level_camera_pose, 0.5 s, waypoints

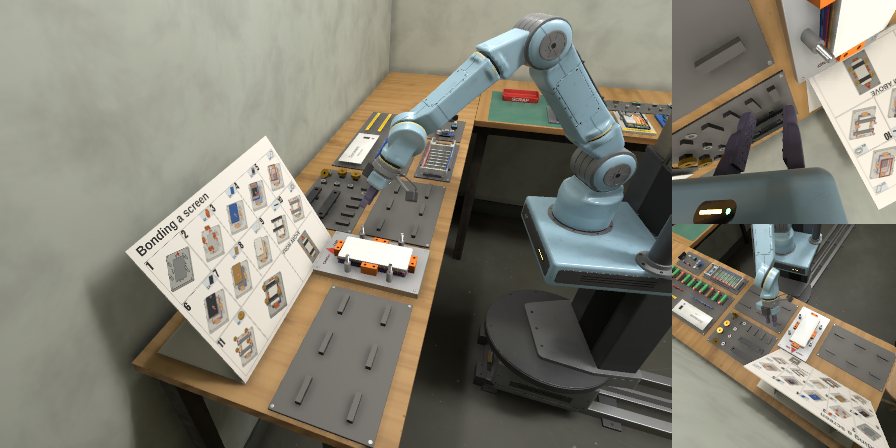R 55 539 807, -51 85 -14, -37 -36 -86, 33. Base. Camera 619, -2 60 80, 100 3 0
R514635452449585486463464414033 B500500500

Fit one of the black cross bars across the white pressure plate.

R502637476468589468410461480033
